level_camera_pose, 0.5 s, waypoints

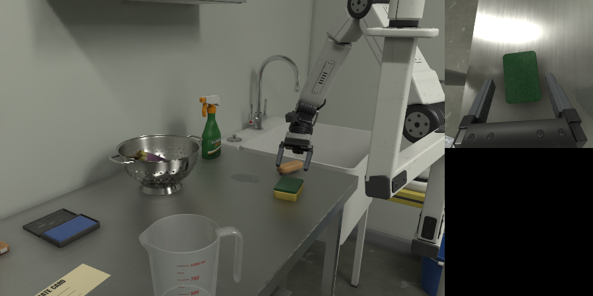R 200 390 1016, -28 71 -65, -92 0 40, 68. Camera 1374, 0 32 95, 100 -1 0
R550597504472571435408500540068

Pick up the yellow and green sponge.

R549608503
